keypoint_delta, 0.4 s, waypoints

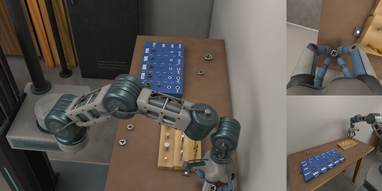R 206 951 536, 0 100 0, 59 0 81, 35, tips 0 -27 157, 26 0 157, 0 27 157, -27 0 157. Base. Camera 980, -1 71 70, 100 2 0

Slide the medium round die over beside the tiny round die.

R501517500497499497502499504t500501500i500500500m500500500r500500500 B500500500
